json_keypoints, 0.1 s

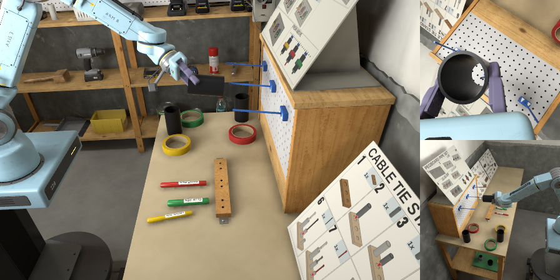R 646 63 253, 63 -50 -59, -10 70 -70, 56. Camera 705 -761 643, -2 82 -57, 100 -1 -5
{"arm": {"points": [570.6, 123.8, 324.3, 649.9, 36.5, 280.3, 642.4, 90.0, 226.6]}}

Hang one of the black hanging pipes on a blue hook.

{"arm": {"points": [580.4, 122.7, 322.7, 659.6, 39.0, 275.4, 652.8, 85.8, 228.3]}}
